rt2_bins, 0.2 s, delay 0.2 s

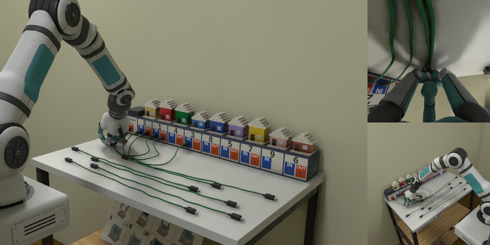R 649 297 13, 23 48 -85, -23 87 43, 17, tips 0 13 126, -13 9 108, 9 7 143, 15 -19 82, -9 -6 143. Base. Camera -357 -831 504, 76 60 -27, 62 -78 2

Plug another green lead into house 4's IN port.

0 129 126 144 128 128 113 218 128 128 128 128 128 128 128 128 128 128 128 128 128 128 128 128 128 128
